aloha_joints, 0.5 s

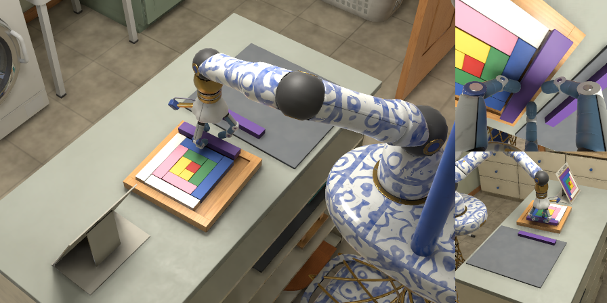R joints -58 56 -61 94 54 64 66, 536 160 51, 0 1 -100, 9 -100 -1, 37, tips 0 -27 133, 22 14 132, -22 14 132. Torso joints 533. Base. Camera -225 1037 1315, 41 -51 -75, -79 -62 -1
[-1.005, 0.979, -1.065, 1.643, 0.951, 1.115, 1.151, 0.26, 0.000, -0.027, 0.133, 0.022, 0.014, 0.132, -0.022, 0.014, 0.132, 0.533, 0.000, 0.000, 0.000]

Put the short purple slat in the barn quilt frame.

[-1.006, 0.987, -1.055, 1.648, 0.960, 1.100, 1.150, 0.24, 0.000, -0.025, 0.132, 0.023, 0.012, 0.132, -0.023, 0.012, 0.131, 0.533, 0.000, 0.000, 0.000]
